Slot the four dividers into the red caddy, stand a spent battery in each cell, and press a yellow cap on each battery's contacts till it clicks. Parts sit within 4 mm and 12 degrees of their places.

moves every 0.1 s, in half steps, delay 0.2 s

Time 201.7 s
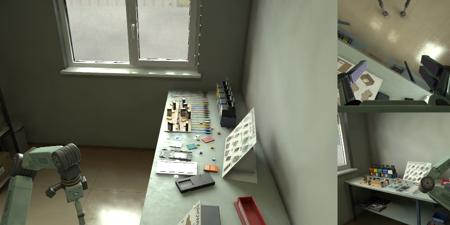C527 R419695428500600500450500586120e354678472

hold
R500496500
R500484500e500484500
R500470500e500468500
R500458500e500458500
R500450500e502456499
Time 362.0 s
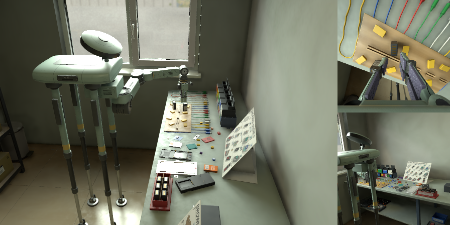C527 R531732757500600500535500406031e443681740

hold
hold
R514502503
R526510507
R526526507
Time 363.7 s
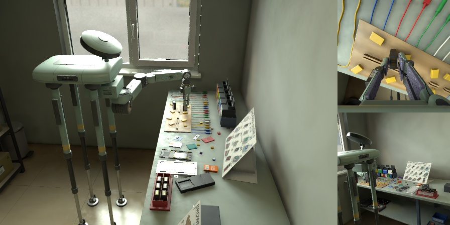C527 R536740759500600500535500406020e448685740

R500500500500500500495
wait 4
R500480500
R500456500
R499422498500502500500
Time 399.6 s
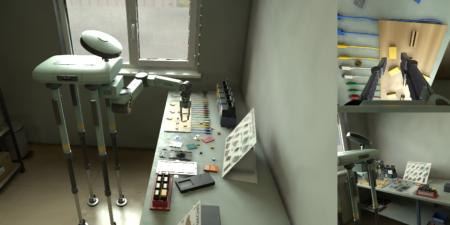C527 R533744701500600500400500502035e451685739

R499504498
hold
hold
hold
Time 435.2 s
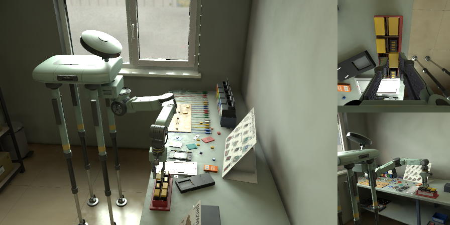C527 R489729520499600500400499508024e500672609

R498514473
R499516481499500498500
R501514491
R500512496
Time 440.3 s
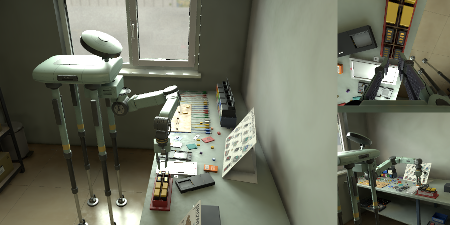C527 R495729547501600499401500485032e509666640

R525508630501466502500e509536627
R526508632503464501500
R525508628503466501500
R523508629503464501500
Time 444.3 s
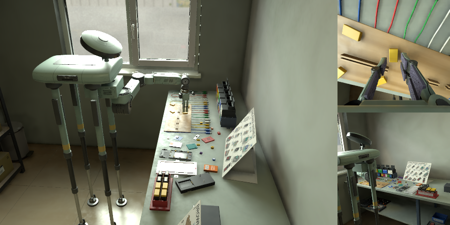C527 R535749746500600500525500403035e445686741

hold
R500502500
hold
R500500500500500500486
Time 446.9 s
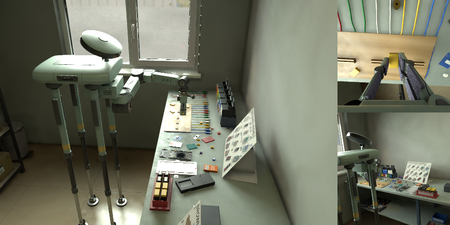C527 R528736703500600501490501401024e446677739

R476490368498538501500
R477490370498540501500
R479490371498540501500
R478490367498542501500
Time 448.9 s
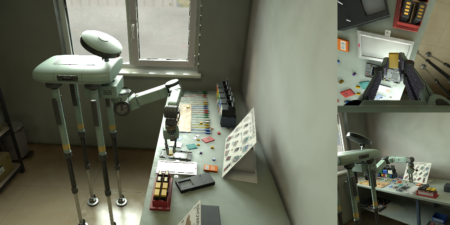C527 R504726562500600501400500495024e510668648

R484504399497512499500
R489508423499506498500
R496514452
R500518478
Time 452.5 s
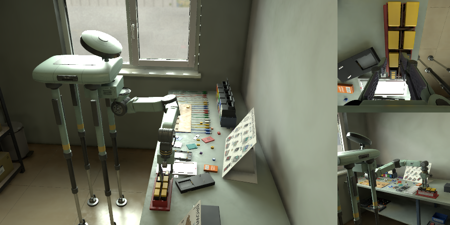C527 R498734525500600500400500507034e504675615

hold
hold
R500502500500500500466
hold
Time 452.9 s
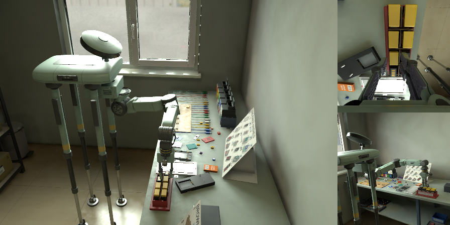C527 R498733525500600500400500507034e504674615

hold
hold
hold
hold
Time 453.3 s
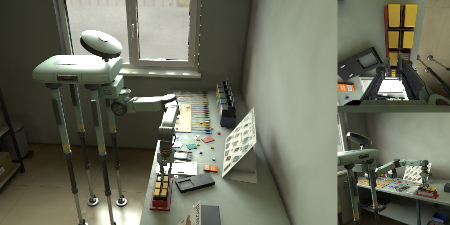C527 R498733525500600500400500507010e504675615

hold
hold
hold
R500510500
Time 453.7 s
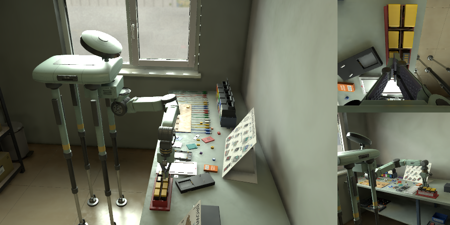C527 R498733525500600500400500507000e504675615

R500520500
R501526502
R501526502
R500528500
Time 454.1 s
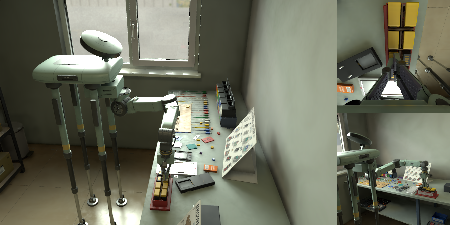C527 R498736525500600500400500507000e504676615

R500536500500500500500
R500538500
hold
hold
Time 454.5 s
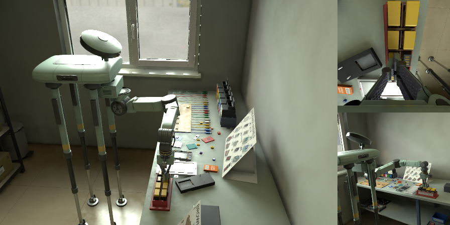C527 R498736525501600499400501507000e504676616

R503518501
R501496504
R501464525501498502500
R502438555500496500529
R504454591500494500500
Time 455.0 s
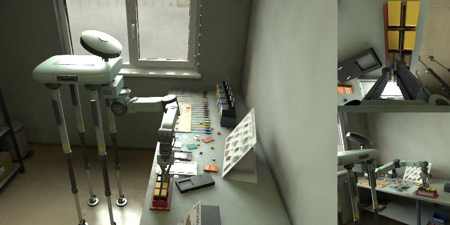C527 R498735526500600500400500507000e505674618

R504488619501492502500
R506506635501490502500
R505508638503488501500e518498633
R504506636503488501500
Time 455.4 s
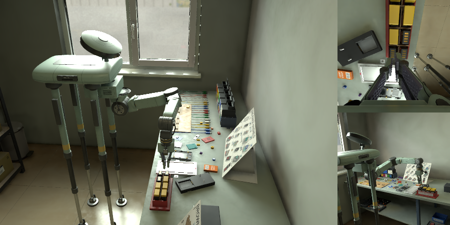C527 R499728547500600499400500502014e510669641

R506508635503486501500
R506508635503486501500
R504508636501486502500
R505508633501486502500
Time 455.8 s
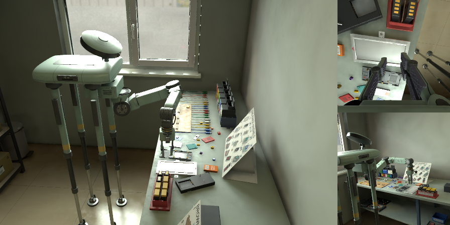C527 R500730576500600499400500493035e509669670

R507510637503486501500
R505508633503486501500
R504508636503484501500
R505508638503484501500
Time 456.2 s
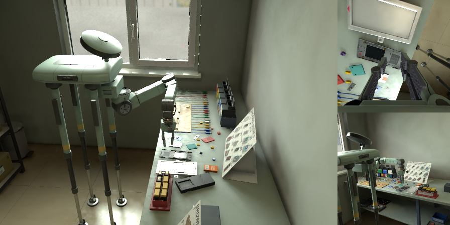C527 R501732605500600499402500483035e498671699

R504508636503484501500e403528614
R506508635501484502500
R507508637501484502500
R506508635502484499500
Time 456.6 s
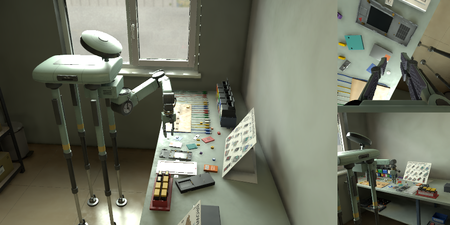C527 R502733633500600500404500471035e477677724

R504508636502484499500
R506508635503484501500
R507508639503484501500
R507510637502486499500
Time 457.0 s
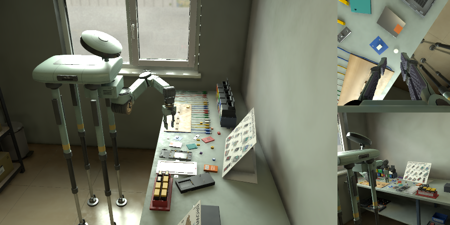C527 R503735662500600499408500460035e450683739

R505510638502486499500
R506508635503486501500
R506508635503488501500
R507508637502488499500
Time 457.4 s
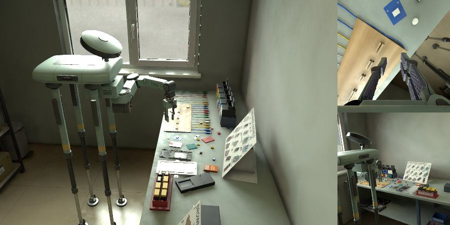C527 R504737691500600499413500450035e429688743

R507508637502488499500e455520501
R506508640500488500500
R506508635500490500500
R505510633502492499500
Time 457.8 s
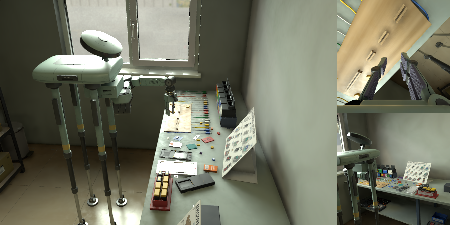C527 R505738720500600499418499443035e418692743

R506512624
R504520604
R504530576
R504532543
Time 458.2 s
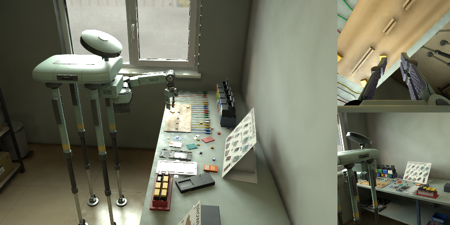C527 R506741747500600499421499439035e417693743

R503526518
R502514506
hold
hold
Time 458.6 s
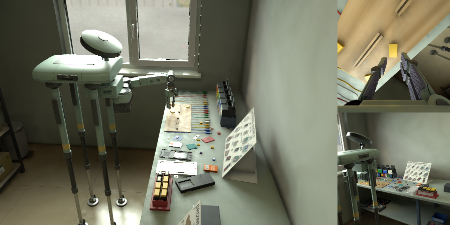C527 R506746755500600499421500439035e417695743

hold
hold
R507502491500498500500
R514506482
R515518479
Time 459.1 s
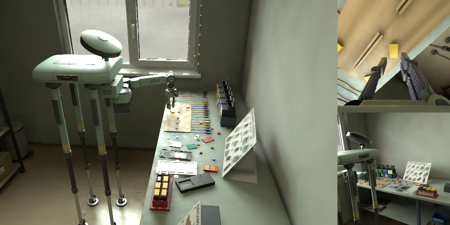C527 R507747755500600500421500439035e418695743

R513530484
R508528493
R501518497
hold
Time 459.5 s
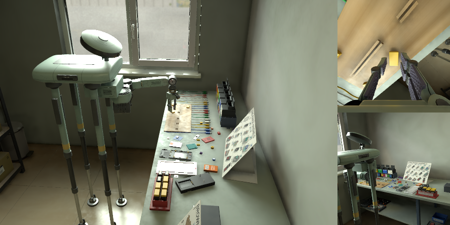C527 R509752752500600500421500439035e420698743

R500502500
hold
R500500500500500500486
hold
hold
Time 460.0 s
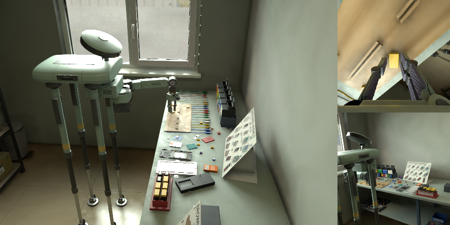C527 R509753752500600500421500439035e420698743

hold
hold
hold
R500500500500500500496
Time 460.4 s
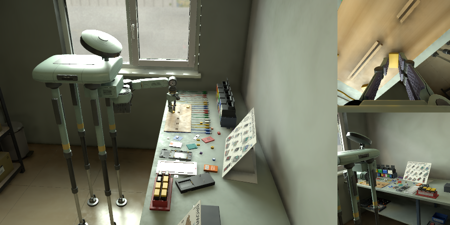C527 R509753752500600500421500438024e419698743

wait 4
R500480500
R500460494
R498440468500504500500
R495436438500506500500
R492452402501508502500e496484500
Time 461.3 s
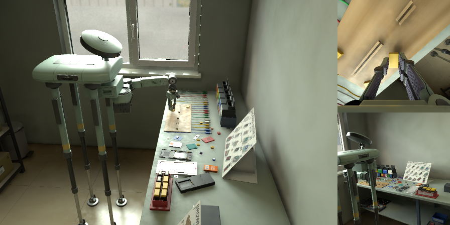C527 R509745749500600500420500439024e419694743

R489476380501510502500
R488488367498512501500
R488490365498512501500
R488490365498512501500
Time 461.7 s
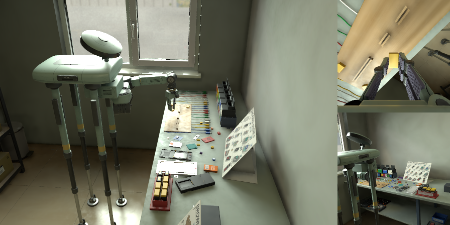C527 R507738722500600501416501446024e420691743

R490490364498514501500
R488490367498514501500
R488490365498514501500
R490490364498516501500
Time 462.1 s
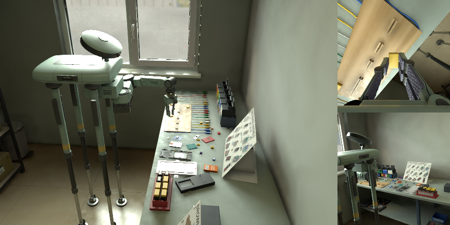C527 R505736696500600501411501454024e429688743

R490490366496516501500
R488490365496516501500
R488490365498516501500
R489490363498516501500
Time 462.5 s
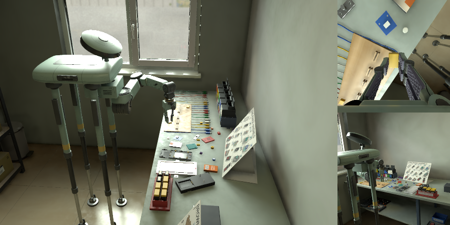C527 R502733668500600501407500464024e448682739

R489490363498516501500
R490488364498516501500
R489488363497516499500
R490490364497516499500e611476394
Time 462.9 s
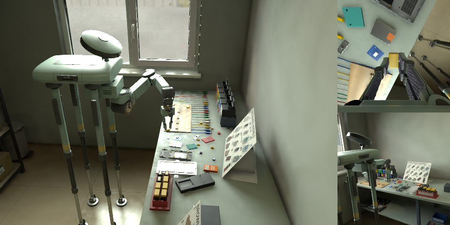C527 R500731639500600501403500476024e474674725

R490490364498516501500
R489490363498516501500
R489488363497514499500
R490488366497514499500
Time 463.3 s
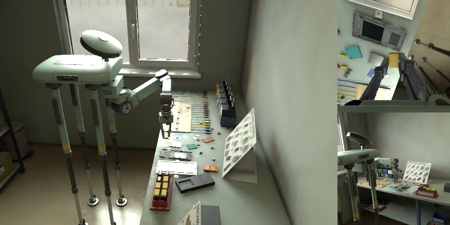C527 R497729610500600501401500487024e497668700

R490490364498514501500
R489492363498514501500
R490494364497512499500
R490496364497512499500
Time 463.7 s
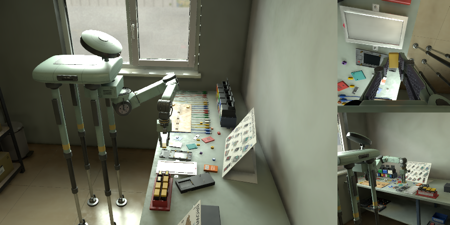C527 R495727582499600501400499497024e507664671

R490498364497512499500
R490500366497510499500
R491500374497508499500
R492504393
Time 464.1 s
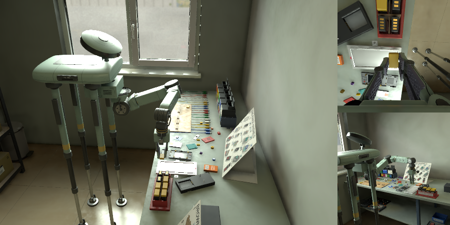C527 R492726553499600501400499506024e509665641

R494510414497502499500
R498516447
R501518476
R503512492
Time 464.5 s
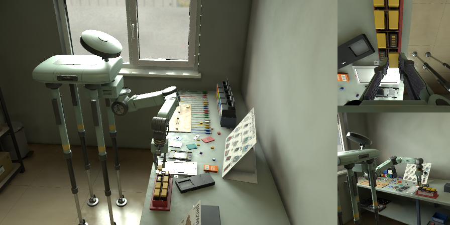C527 R490728535500600501400500508024e505668624

hold
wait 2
R500500500
hold
hold
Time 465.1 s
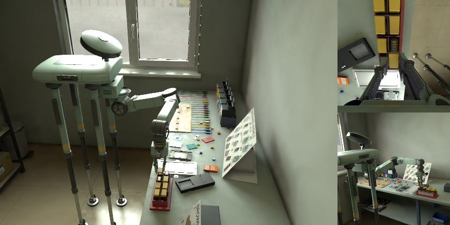C527 R491729534500600500400500508024e505668623

R498502490
R498506479
R497510471
R496510467
R496512474
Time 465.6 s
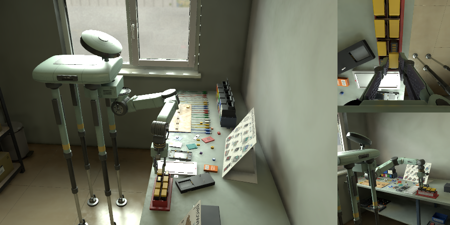C527 R490731530500600500400500508024e504669620

R497514482
R500514489
R499514496
R500512500
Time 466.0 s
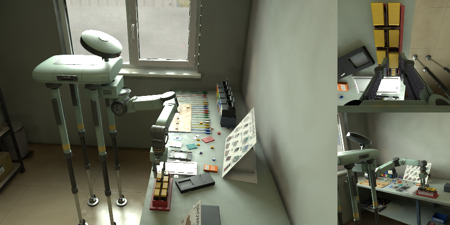C527 R490733526500600500400500508024e503671615

R501510502
R500508500
R500506500
R500504500
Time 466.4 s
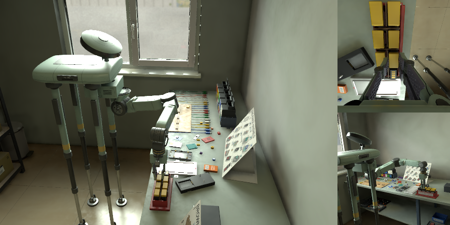C527 R490736526500600500400500508024e503672615

hold
hold
R500502500500500500510
hold
hold
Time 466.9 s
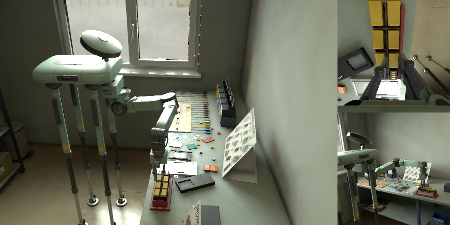C527 R490736526500600500400500508025e503673615

hold
hold
hold
R502498499
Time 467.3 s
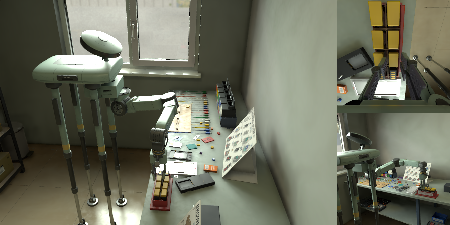C527 R489736526500600500400500508034e503672615

R502488499
R500484500
R500488500
R500494500
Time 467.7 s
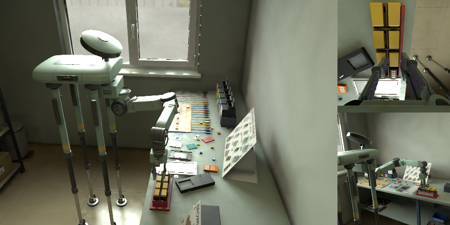C527 R490734526500600500400500508034e503672615

hold
hold
R500500500500500500466
hold
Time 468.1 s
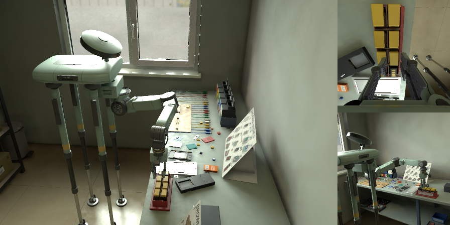C527 R490733526500600500400500508034e503671615

hold
hold
hold
hold
